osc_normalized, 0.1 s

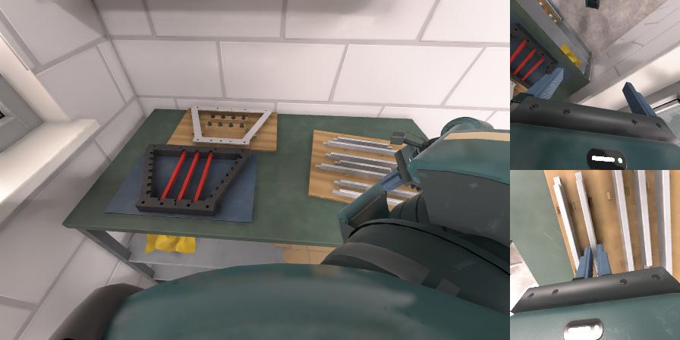R 170 -537 32, 26 21 -94, 65 -76 1, 9. L 398 213 311, 0 0 -100, 0 100 0, 110. Base. Head -35 47. Camera 95 -46 470, 56 -39 -73, -57 -82 0

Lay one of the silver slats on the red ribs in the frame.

[0.040, 0.028, 0.094, 0.000, 0.000, 0.000, 1.00, 0.000, 0.000, 0.000, 0.000, 0.000, 0.000, -1.00, 0.000, 0.000, 0.000, 0.000, 0.000]
